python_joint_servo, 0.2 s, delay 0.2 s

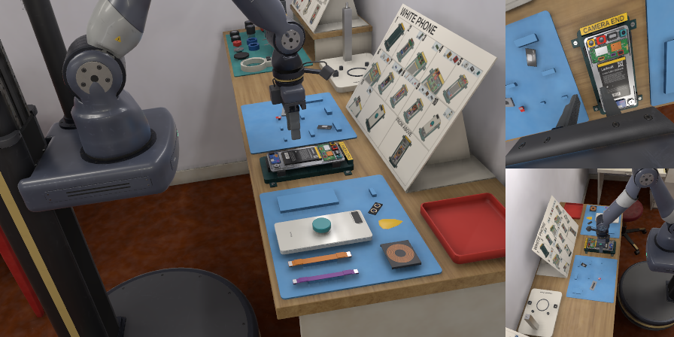R joints -8 43 103 -1 34 8, 449 57 69, 1 -1 -100, 2 -100 1, 40. Torso joints 505. Base. Camera 315 -914 593, 2 85 -53, 99 -10 -12
arm.servo_j([-0.148, 0.747, 1.795, -0.011, 0.590, 0.138])
arm.gripper.move(0.040)
torso.move(0.505)
base.move(0.000, 0.000, 0.000)

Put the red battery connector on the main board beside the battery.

arm.servo_j([-0.426, 0.780, 1.716, 0.003, 0.635, 0.413])
arm.gripper.move(0.033)
